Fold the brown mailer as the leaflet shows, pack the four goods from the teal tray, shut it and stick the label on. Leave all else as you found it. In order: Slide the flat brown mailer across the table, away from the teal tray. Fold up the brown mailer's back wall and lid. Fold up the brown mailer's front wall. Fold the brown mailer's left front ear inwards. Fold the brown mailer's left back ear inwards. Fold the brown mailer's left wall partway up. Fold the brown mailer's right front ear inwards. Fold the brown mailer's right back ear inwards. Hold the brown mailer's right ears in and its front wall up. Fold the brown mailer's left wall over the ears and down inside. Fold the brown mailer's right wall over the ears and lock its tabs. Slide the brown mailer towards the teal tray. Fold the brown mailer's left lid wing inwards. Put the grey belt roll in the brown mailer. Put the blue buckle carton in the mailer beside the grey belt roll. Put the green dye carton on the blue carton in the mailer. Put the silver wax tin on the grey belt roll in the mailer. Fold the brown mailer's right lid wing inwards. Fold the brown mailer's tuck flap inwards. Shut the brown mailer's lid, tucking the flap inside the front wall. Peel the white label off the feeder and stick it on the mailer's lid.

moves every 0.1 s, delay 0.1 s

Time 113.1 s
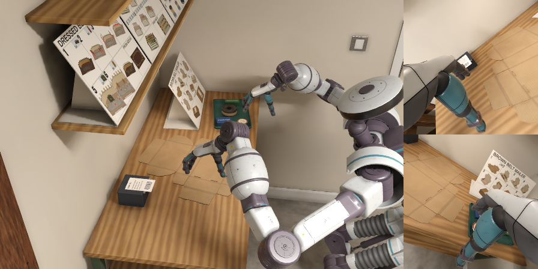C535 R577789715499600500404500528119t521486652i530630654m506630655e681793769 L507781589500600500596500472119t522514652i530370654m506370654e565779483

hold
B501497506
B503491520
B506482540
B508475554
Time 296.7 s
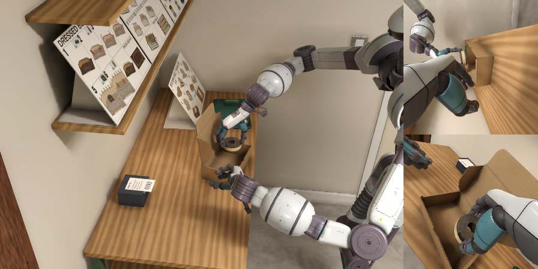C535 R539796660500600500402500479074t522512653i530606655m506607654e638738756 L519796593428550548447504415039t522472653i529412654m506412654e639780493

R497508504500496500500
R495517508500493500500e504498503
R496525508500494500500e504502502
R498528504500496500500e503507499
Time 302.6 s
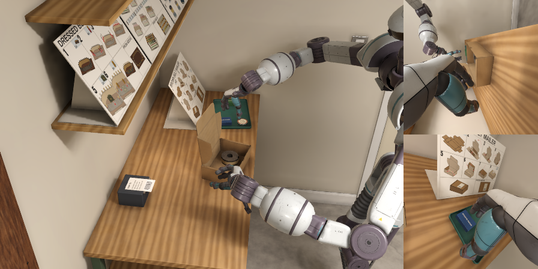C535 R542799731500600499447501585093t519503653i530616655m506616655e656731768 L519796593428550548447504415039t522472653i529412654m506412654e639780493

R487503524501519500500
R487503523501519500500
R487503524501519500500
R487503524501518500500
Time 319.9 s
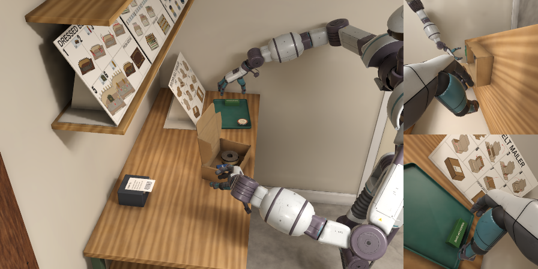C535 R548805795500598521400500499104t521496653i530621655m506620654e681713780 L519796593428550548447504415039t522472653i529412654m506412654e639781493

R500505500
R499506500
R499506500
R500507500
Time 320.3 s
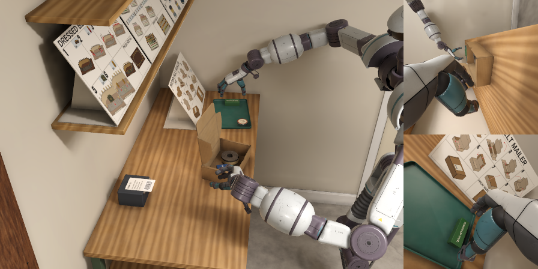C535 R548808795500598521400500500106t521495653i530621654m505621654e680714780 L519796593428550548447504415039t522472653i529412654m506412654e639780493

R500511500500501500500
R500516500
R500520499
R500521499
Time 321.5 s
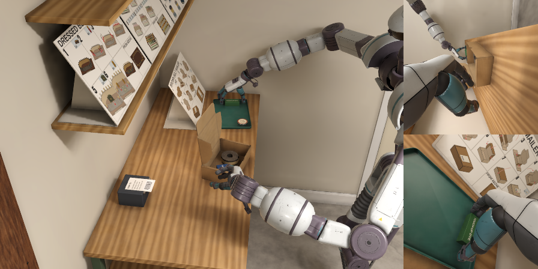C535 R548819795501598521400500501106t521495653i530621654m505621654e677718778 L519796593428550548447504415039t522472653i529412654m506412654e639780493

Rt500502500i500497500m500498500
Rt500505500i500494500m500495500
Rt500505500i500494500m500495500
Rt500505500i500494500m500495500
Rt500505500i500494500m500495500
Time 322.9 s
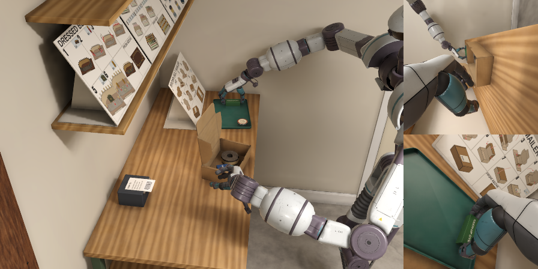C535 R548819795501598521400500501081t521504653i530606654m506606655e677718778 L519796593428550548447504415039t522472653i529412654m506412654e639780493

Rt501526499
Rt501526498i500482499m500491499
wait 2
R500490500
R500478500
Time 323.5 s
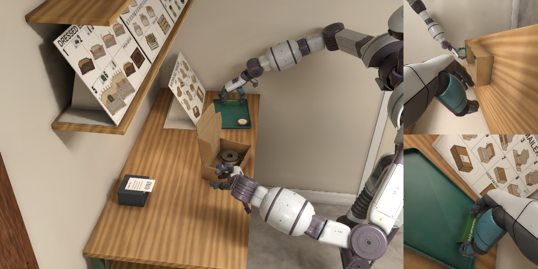C535 R548819795501598521400500501078t521507653i530606654m506607655e677718778 L519796593428550548447504415039t522472653i529412654m506412654e639780493

R500468497
R501468493
R502470484500499500500
R504475474500498500500
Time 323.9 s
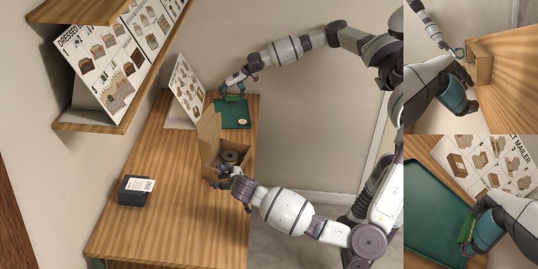C535 R548809793500598521400500501078t521507653i530606654m506607655e680714780 L519796593428550548447504415039t522472653i529412654m506412654e639780493

R506483462500497500500
R507489453499497500500
R508493447499497500500
R509495445500497500500
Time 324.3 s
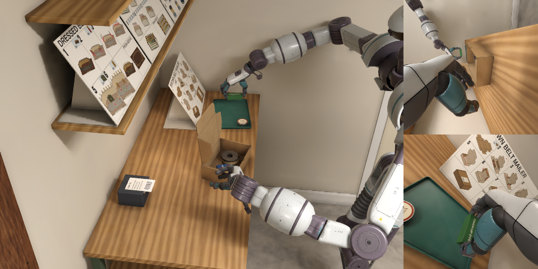C535 R550801779499598521400500498078t521507653i530606654m506607655e684710781 L519796593428550548447504415039t522472653i529412654m506412654e639780493

R509496443500496500500
R509496443499496499500
R509496444499496499500
R509496444500496500500e493502499
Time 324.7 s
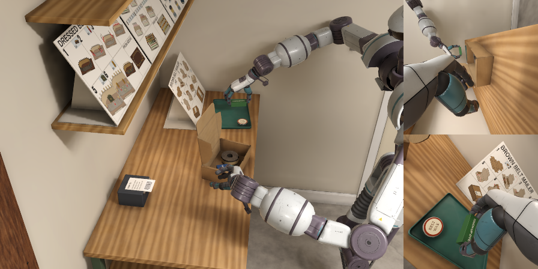C535 R554799756498598521400500493078t521507653i530606654m506607655e685710781 L519796593428550548447504415039t522472653i529412654m506412654e639780493

R509496444500496500500t503526499
R509495443499497500500
R509496443499497499500
R509496443500496499500
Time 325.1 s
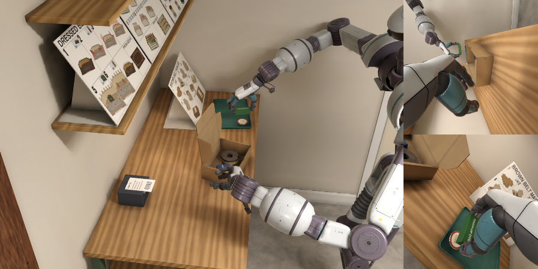C535 R558797734497598521401499488078t522507653i530606654m506606655e682712780 L519796593428550548447504415039t522472653i529412654m506412654e639781493

R509496444500496500500
R509496444500496500500
R509497444500496499500e476514491
R508496443500496499500e473515490
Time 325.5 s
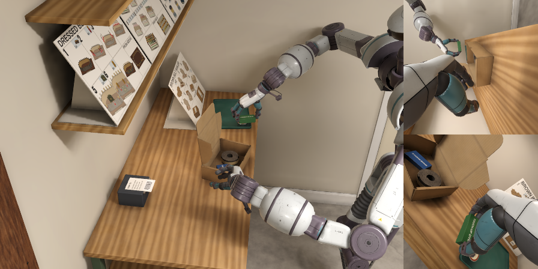C535 R561796711496598521401499483078t522507653i530606654m506606655e675718778 L519796593428550548447504415039t522472653i529412654m506412654e639780493

R505496444499497500500t501526498i499483499e470517487
R501499445499497500500e467522484
R494499447500497500500e462523480
R488499448500496500500e459523476
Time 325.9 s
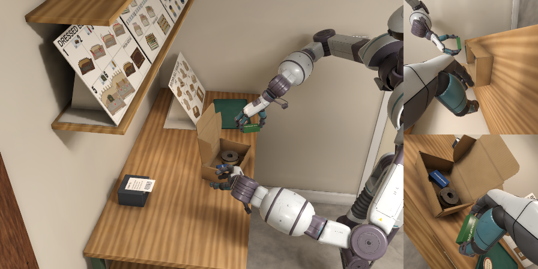C535 R564795688495598520402500478078t522507653i530606654m505606655e663725773 L519796593428550548447504415039t522472653i529412654m506412654e639781493

R482501450e458522473
R478502452500497500500e458521470
R475502456500497500500e460519470
R474503460500497500500e463516470
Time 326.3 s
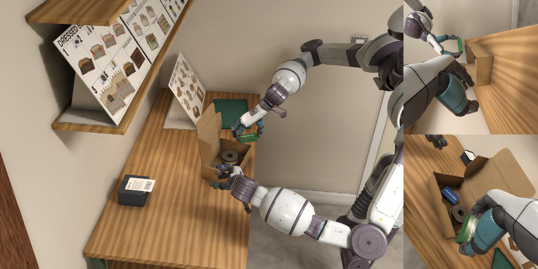C535 R557795668495598520403500474078t522507653i529606654m505606655e646734762 L519796593428550548447504415039t522472653i529412654m506412654e639780493

R472503465t500526498m501492499e466513471
R469501469
R468503473
R467503475
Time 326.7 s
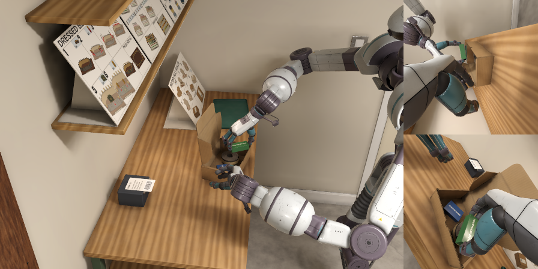C535 R545796653495598520404500472078t522507653i529606654m506606655e632740750 L519796593428550548447504415039t522472653i529412654m506412654e639780493

R467502475
R470503477
R481502485
R492500495
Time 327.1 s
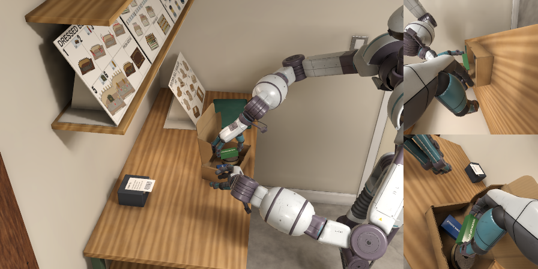C535 R532797643495598520404501472078t522507653i530606654m506606655e621743738 L519796593428550548447504415039t522472653i529412654m506412654e639780493

hold
hold
hold
hold
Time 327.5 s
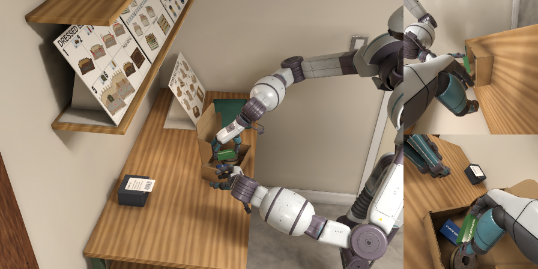C535 R530797642494598520404500472078t522507653i530606654m506606655e620743737 L519796593428550548447504415039t522472653i529412654m506412654e639780493

R499511499e499502499
R498522500500501500500e500506497
R499531500e502511495
R499528500
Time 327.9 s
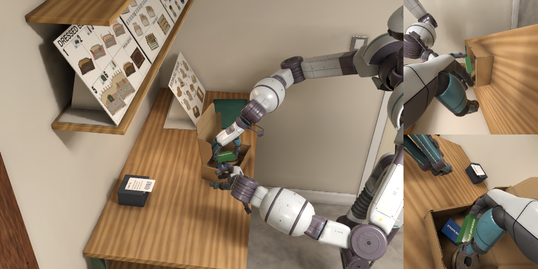C535 R530802641495598520404500472078t522507653i530606654m506606655e620745736 L519796593428550548447504415039t522472653i529412654m506412654e639781493

R500525500
R501521501
R501515500
R501510500
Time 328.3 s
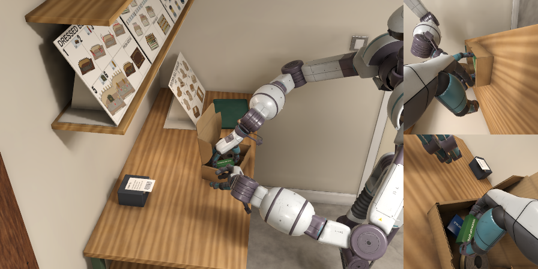C535 R529812642495598520404500473078t521507653i530606654m506606655e621749735 L519796593428550548447504415039t522472653i529412654m506412654e639780493

R500505500
hold
hold
Rt495490500i500509500m500511500
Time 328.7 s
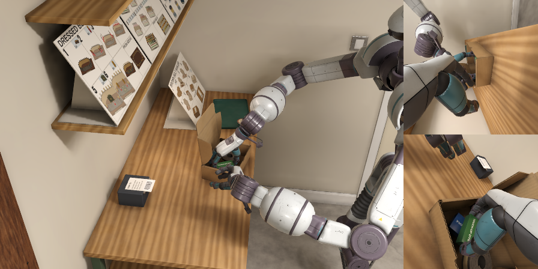C535 R529814642494598520404500473078t521507653i530606654m506606654e622750735 L519796593428550548447504415039t522472653i529412654m506412654e639780493

Rt495489499i500512499m500512500
R500502500t496488499i500513499m500513500
Rt498492499m500505500
Rt500499500i500500501m500498500
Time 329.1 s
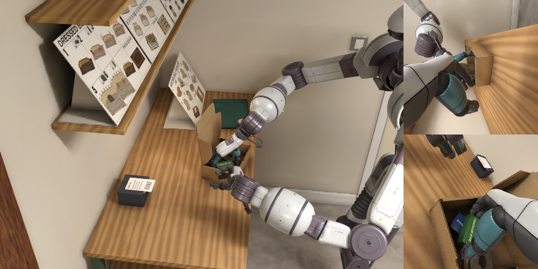C535 R529815642494598520404500473099t517498653i530616654m506618655e622751735 L519796593428550548447504415039t522472653i529412654m506412654e639780493

Rt500503500i500497501m500496500
Ri500496501
Rt500502500m500498500
Rt500501500
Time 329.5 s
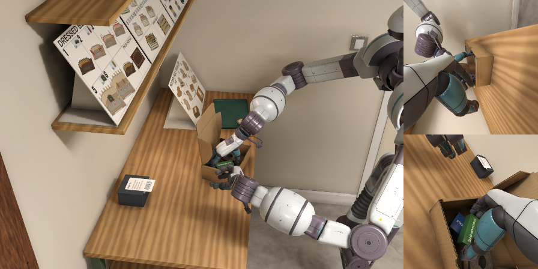C535 R529815642494598520404500473097t517498653i529615655m506616655e622750734 L519796593428550548447504415039t522472653i529412654m506412654e639780493

hold
hold
R501480501
R503461503e496482509
R509455508e500478515
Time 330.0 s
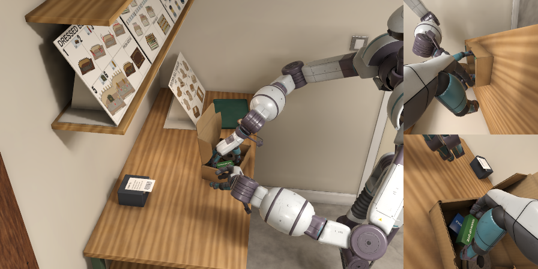C535 R530810642494598520404500472095t517499653i529615655m506615655e622750735 L519796593428550548447504415039t522472653i529412654m506412654e639780493

R518466513e508482519
R528478520e518487526
R535484527
R539493533
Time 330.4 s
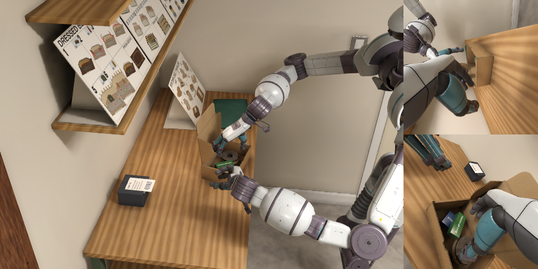C535 R538797648494598520404499472095t517499653i529615655m506615655e625742743 L519796593428550548447504415039t522472653i529412654m506412654e639780493

R539496536500499499500
R536497540
R532497543
R527497546e542477534
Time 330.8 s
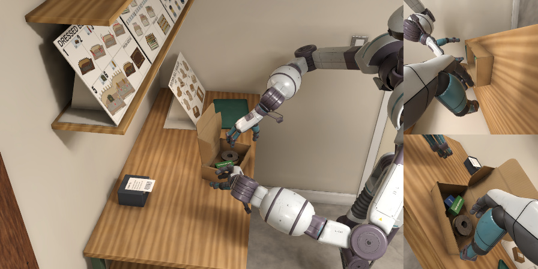C535 R554795663494598520404499471095t517499653i529615655m506615655e640738757 L519796593428550548447504415039t522472653i529412654m506412654e639780493

R524498548500501499500e543474532
R519500548499504499500e541476527
R514500547499507500500e538479522
R507502545498511500500
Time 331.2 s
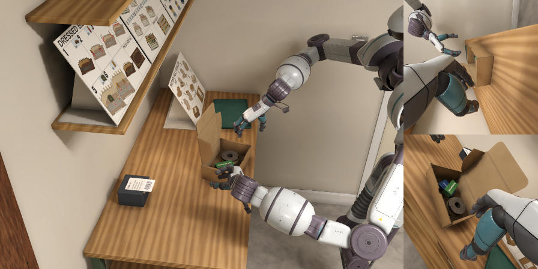C535 R563795682494598519403499475095t517499653i529615655m506615655e657728770 L519796593428550548447504415039t522472653i529412654m506412654e639780493

R502503543497514500500
R497504541496517500500
R495504541497518501500
R494504541497519501500
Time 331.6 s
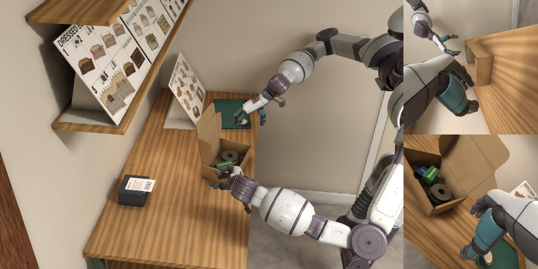C535 R563796699497599515400498495095t517499653i529615655m506615655e669723775 L519796593428550548447504415039t522472653i529412654m506412654e639780493

R494505541497519501500
R494504540496519501500
R495505540496519501500
R494505540496519501500e507493503
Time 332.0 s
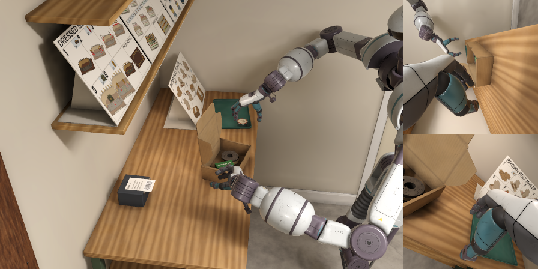C535 R561798715500600510402498522095t517499653i529615655m506615655e674721777 L519796593428550548447504415039t522472653i529412654m506412654e639780493

R494504540497519501500
R494504541497519501500
R495505541497519501500
R494505540497519501500
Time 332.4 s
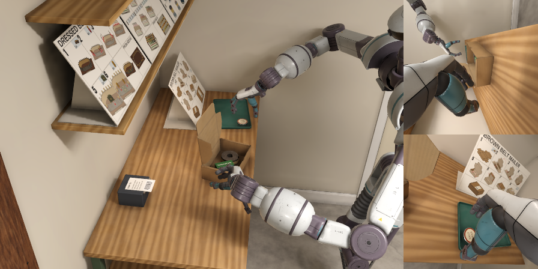C535 R559800731501600504412499547095t517499653i529615655m506615655e677718778 L519796593428550548447504415039t522472653i529412654m506412654e639780493

R495504537497518501500
R497503524498512501500
R499501510
hold
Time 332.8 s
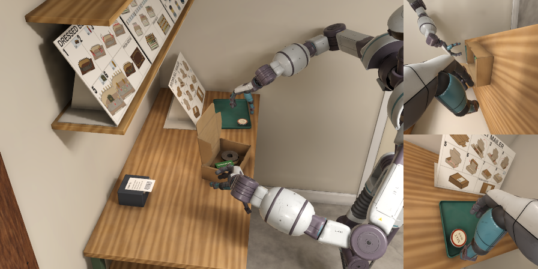C535 R557801744500600499423500564095t517499653i529615655m506615655e678718779 L519796593428550548447504415039t522472653i529412654m506412654e639780493

hold
hold
hold
R500505500t505502501m500498500
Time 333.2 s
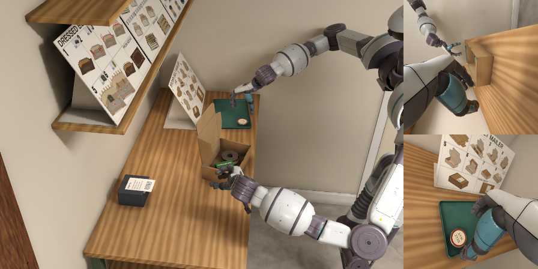C535 R557801744500600500423500564095t517499653i529615655m506615655e678718779 L519796593428550548447504415039t522472653i529412654m506412654e639780493

R500509500t505505501i500496500m500495500
R500512500t504508500
R500512500t501509500i500496500m500495500
R500513500t500503500i500496500m500496500
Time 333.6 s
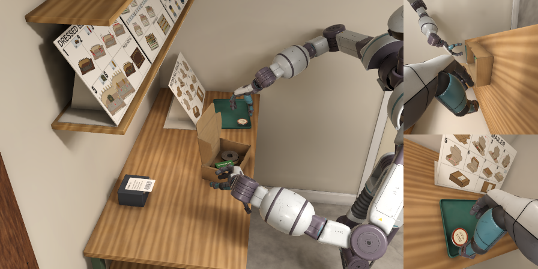C535 R557805744500600500423500564085t521505653i529611655m506610655e678719778 L519796593428550548447504415039t522472653i529412654m506412654e639780493

R501513500t500503500i500496500
R500516501t500499500i500501500m499500500
R500519501t500505500i500498500m500498500e496504498
R500522500t500500499i500499500m500499500
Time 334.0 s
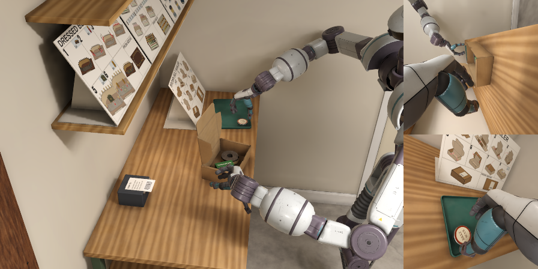C535 R557811744500600500423500564080t521508653i529609655m506607655e677722778 L519796593428550548447504415039t522472653i529412654m506412654e639780493

R500521500t500502500i500499500
R501519499t501511500i500493500m500496500
R501513500t500500501i500499500m500500499
R501507500t500498500m500501500
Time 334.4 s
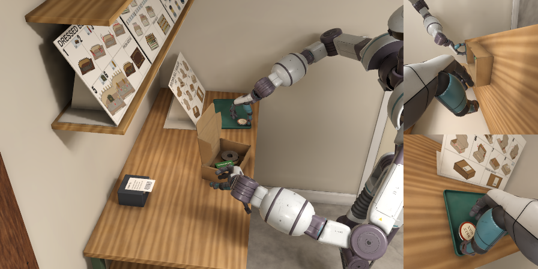C535 R557819744500600500423500564069t522515653i529604655m506604655e675724777 L519796593428550548447504415039t522472653i529412654m506412654e639780493

hold
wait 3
Rt500501500i500499500m500498500
Rt500505500i500496500m500495500
Rm500495500
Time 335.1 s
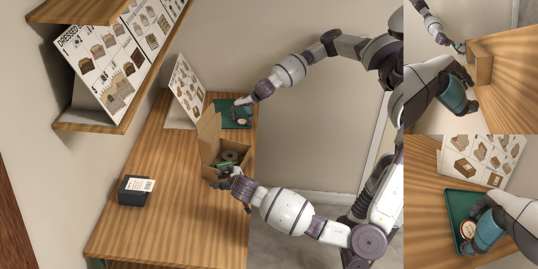C535 R558820744500600500423500564075t521510653i529606655m506606655e675725776 L519796593428550548447504415039t522472653i529412654m506412654e639780493

Rt500504500i500496500m500495500
Rt500504500i501495500m500495500
Rm500495500
Rt500504500i500495500m500495500
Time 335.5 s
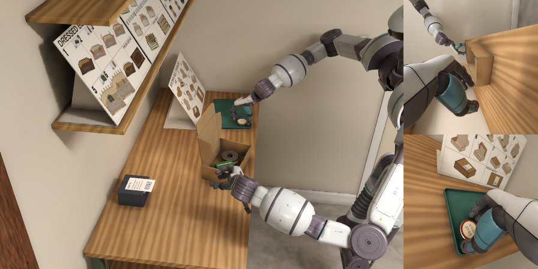C535 R558820744500600500423500564064t522515653i530601655m506600655e675725776 L519796593428550548447504415039t522472653i529412654m506412654e639780493

Rt500504500i500495500m500495500
Rt500504500i500495500m500495500
Rt500504500i500494500m500495500
Rt500504500i500494500m500495500
